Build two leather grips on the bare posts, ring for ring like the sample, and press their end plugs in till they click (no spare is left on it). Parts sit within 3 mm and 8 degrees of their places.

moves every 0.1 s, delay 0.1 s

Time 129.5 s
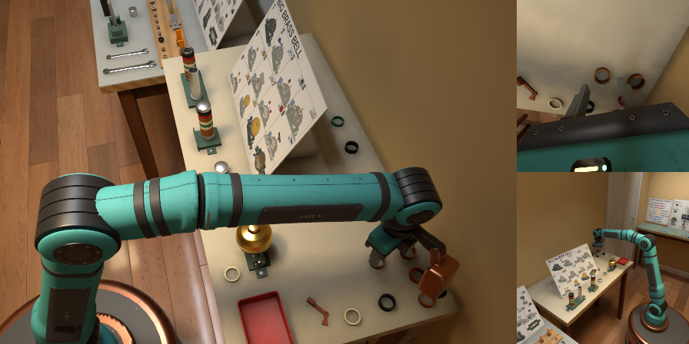C554 R564728358500600500576500565050

R499499500
hold
hold
R498499501
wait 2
R498507501
R498516501
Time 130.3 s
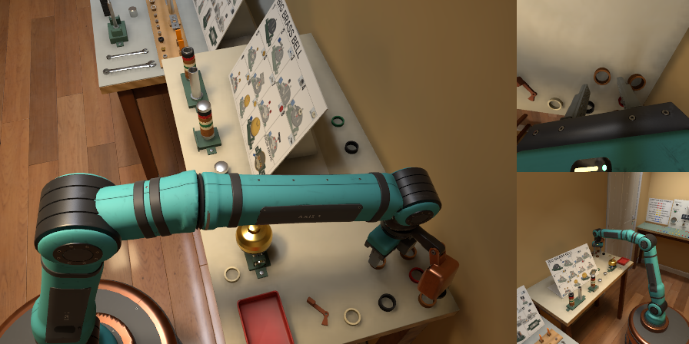C554 R564728359500600500576500565050

R498522501
R498522501
R498515501
hold
hold
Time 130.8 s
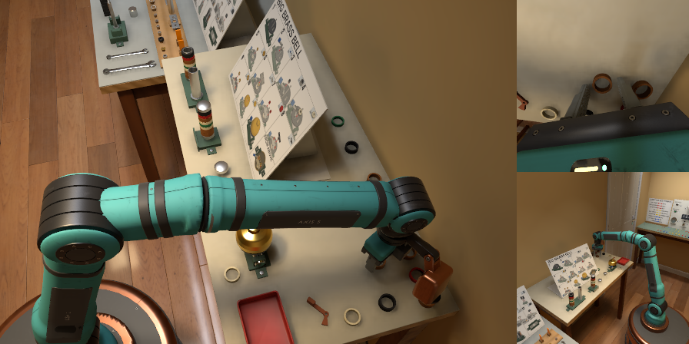C554 R563736359500600500576500565050

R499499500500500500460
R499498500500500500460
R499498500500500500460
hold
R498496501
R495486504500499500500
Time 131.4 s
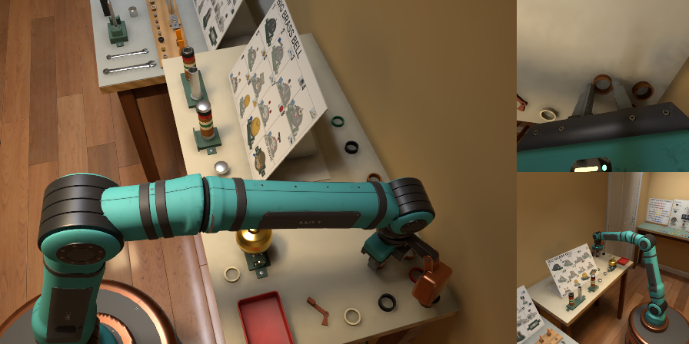C554 R563736359500600500576500565033

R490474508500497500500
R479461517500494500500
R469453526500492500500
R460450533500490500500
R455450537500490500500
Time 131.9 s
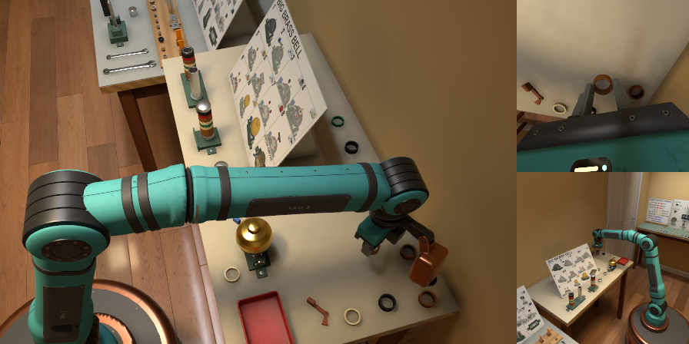C554 R557725365500600500572500569034

R453452539501489500500
R452453540501489500500
R452453540501488500500
R452453540500487500500
R452455541500487501500
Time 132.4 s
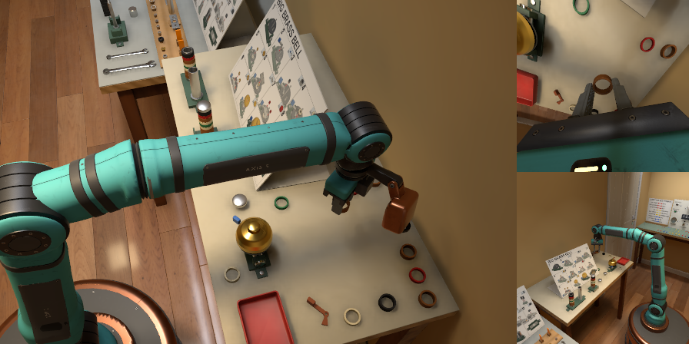C554 R539706380501600500561500579033

R451457542500487501500
R450463545500487501500
R448469548501486500500
R448478552501486500500
R448485554501486500500
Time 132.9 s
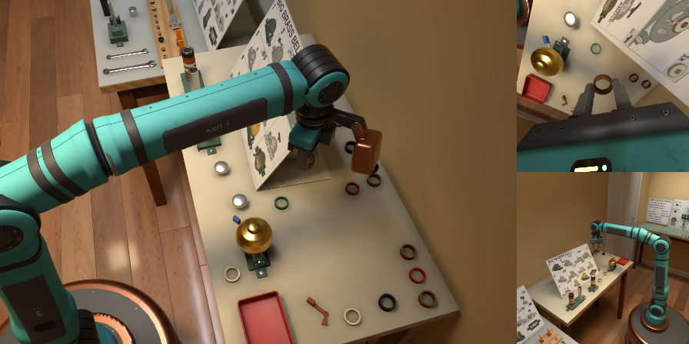C554 R520691398500600500545500589033

R448492556500487501500
R448496556500486501500
R448498557501486501500
R448499557501486500500
R449501558501487500500
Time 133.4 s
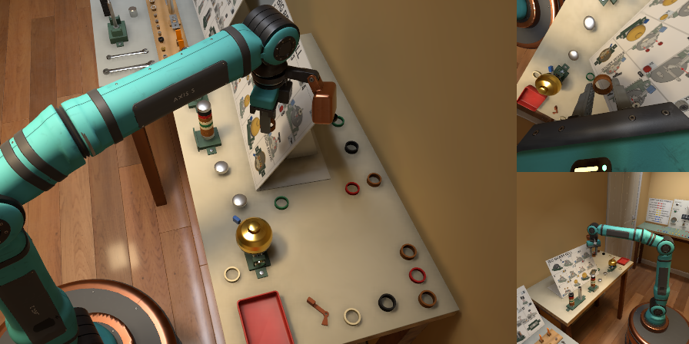C554 R501688420500600500527500596033

R450502558501487500500
R451505559501487501500
R453507560501487501500
R454510561500487501500
R456512562500487500500
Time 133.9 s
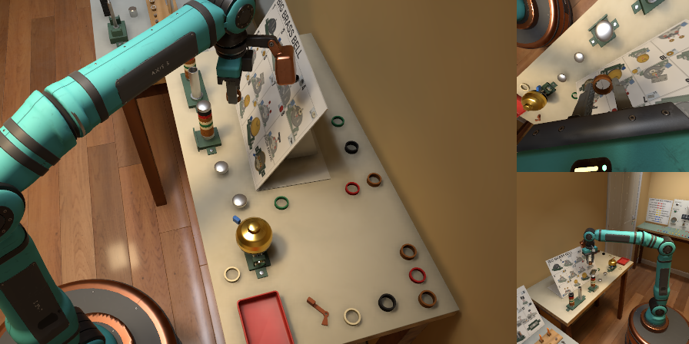C554 R482690444500600500509500600033

R456513562501488500500
R457514562501488500500
R458515562501489501500
R459516561501489501500
R463517555501491501500
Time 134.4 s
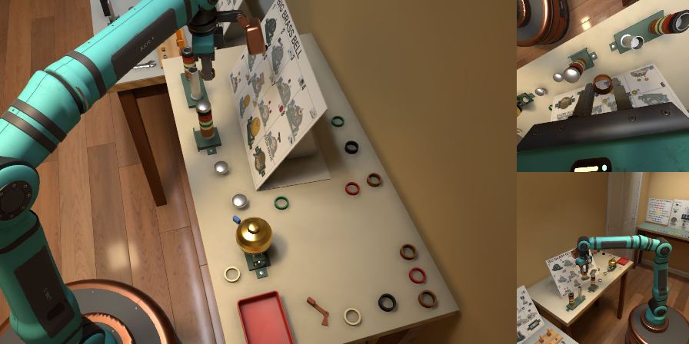C554 R465695468501600500492500600033

R468518547501492501500
R476519535501494500500
R484519524
R490513513500498500500
hold
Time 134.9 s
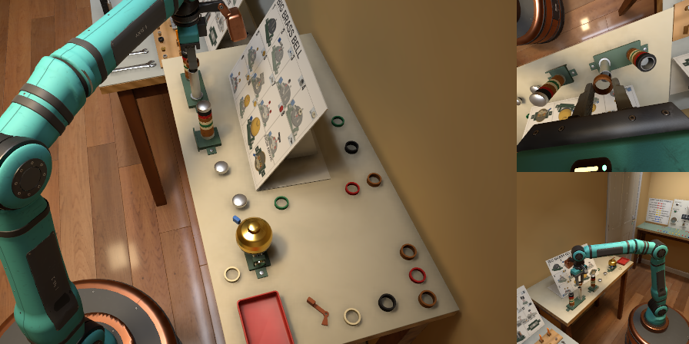C554 R454703485500600500483500599033

R498502501
hold
R500499499
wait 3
R501498497
hold
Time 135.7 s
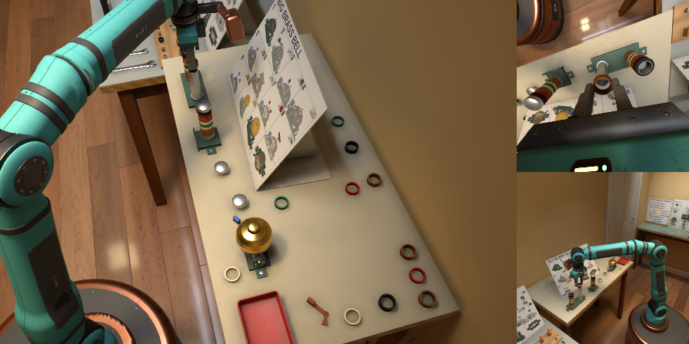C554 R454704486500600500483500598033

hold
hold
hold
R500505499
R500510499
R500515499
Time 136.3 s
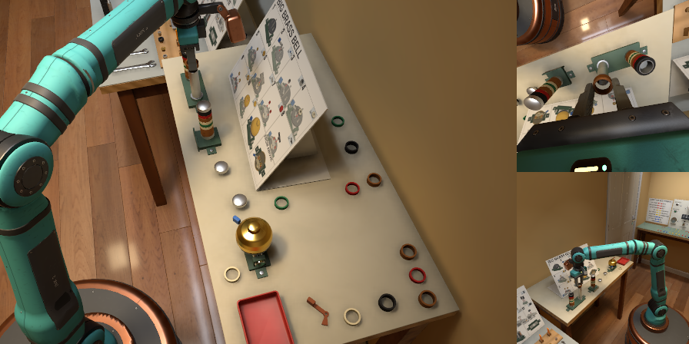C554 R454705486500600500483500598033

R500517498
R500525498
R500535499
R500546499
R500550499
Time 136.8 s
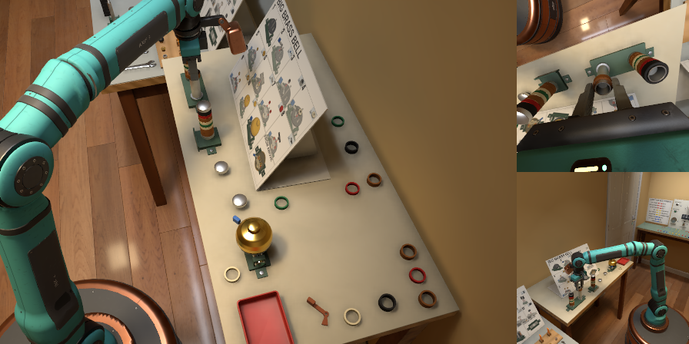C554 R454715486500600500483500598033

R500544499
R500534498
R499520498
hold
hold
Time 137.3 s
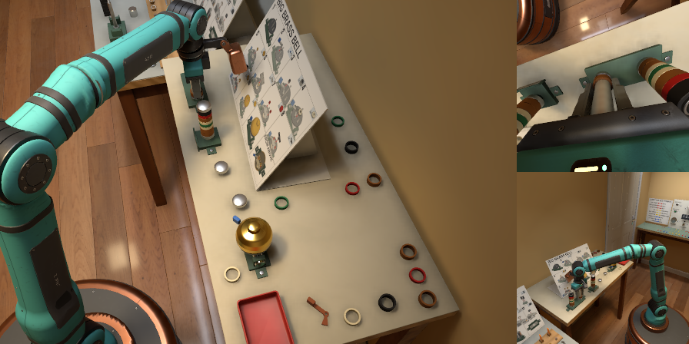C554 R454730486500600500483500598033

R500499499
hold
hold
R500498499501500500517
hold
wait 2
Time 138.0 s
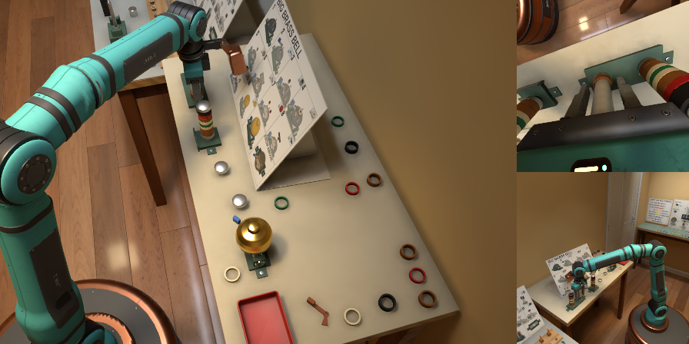C554 R454731486500600500483500598050

R500492499
R500479499
R500460499
R500442498
R501434493500501500540
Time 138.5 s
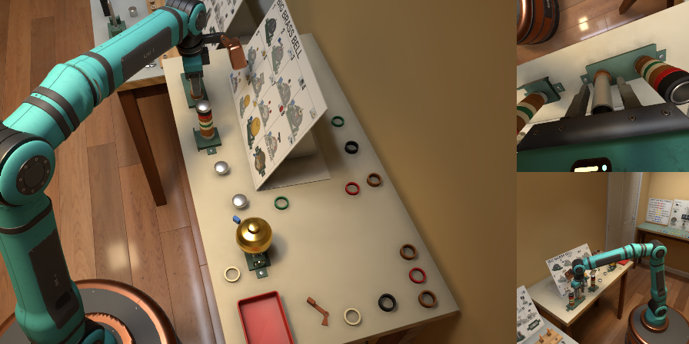C554 R454724486500600501483500598050

R505436483500503500540
R511447468499506500540
R518460451499510500520
R522471439500512500500
R525478431500514500500
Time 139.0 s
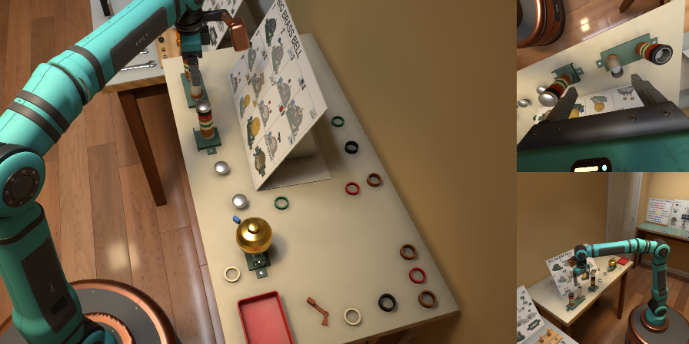C554 R458702476500600500490500599098

R526482429500515500500
R527484428500515500500
R527485428500516500500
R528486427499516500500
R531487428499517500500
